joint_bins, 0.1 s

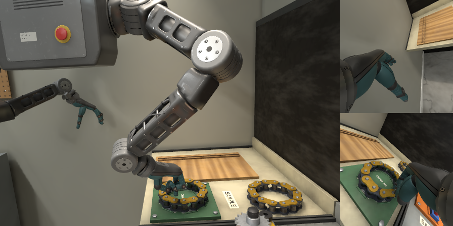R joints -54 48 -52 111 -58 -94 153, -38 -342 68, 13 -21 -97, 50 -83 25, 0, tips 21 44 81, 17 50 125, 6 44 74, -10 40 66. L joints -17 21 -17 130 27 -72 -17, 352 121 209, -1 -1 -100, -71 71 0, 96, tips 15 12 123, 21 -106 124, 4 -106 125, -13 -107 122. Torso joints 607. Base. Camera -713 -439 456, 97 14 -18, 14 -99 -5

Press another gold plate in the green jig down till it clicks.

126 133 131 126 131 132 133 0 128 128 128 128 128 128 128 128 128 128 128 128 128 128 128 128 128 128 128 255 128 128 128 128 128 128 128 128 128 128 128 128 128 128 128 128
